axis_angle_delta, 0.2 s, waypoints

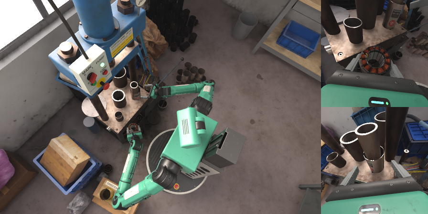R 524 -276 596, 82 19 -54, 23 -97 0, 100. L 449 17 514, 55 -60 -58, -74 -68 1, 78. Base. Camera 134 360 2068, 13 -37 -92, -87 -49 7

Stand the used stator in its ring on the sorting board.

right position: 0.0 0.0 -1.2; rotation: -0.61 -0.57 -0.54 0.1
left position: -3.2 4.6 -0.9; rotation: -0.10 -0.09 0.99 3.6; gripper: 6.7
base: 0.0 0.0 0.0
